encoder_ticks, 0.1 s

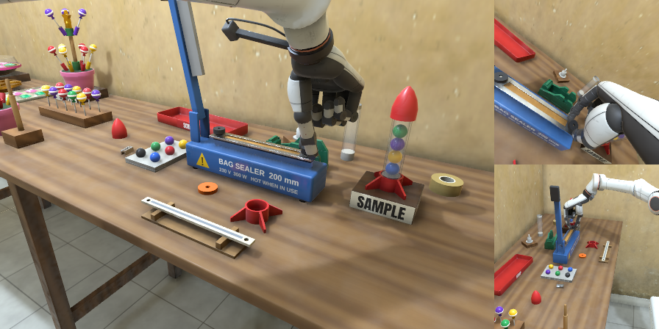R joints 43 28 68 9 68 -68, 641 -405 106, 0 0 -100, 100 -5 0, 0, tips 7 49 176, 36 78 178, 10 63 99, -14 58 89, -30 58 79. Torso joints 262. Base. Camera 59 -600 344, 79 45 -42, 49 -87 0
2539,2362,2820,2150,2817,1271,0,7,49,176,36,78,178,10,63,99,-14,58,89,-30,58,79,262,0,0,2048

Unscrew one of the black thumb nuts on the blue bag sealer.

2539,2364,2819,2149,2817,1270,0,3,50,176,39,78,178,10,63,99,-14,58,89,-30,58,79,262,0,0,2048
